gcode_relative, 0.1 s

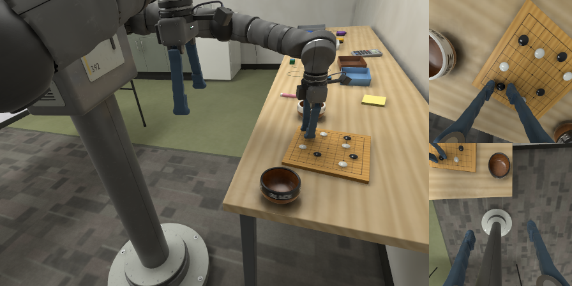R 394 -134 259, 0 0 -100, 0 -100 0, 124. L 684 95 35, 0 0 -100, 18 -98 0, 29. Camera 579 -623 471, -24 80 -55, 97 22 -10

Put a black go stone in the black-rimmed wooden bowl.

T2 G91 G1 X-0.1 Y0.3 Z-1.4
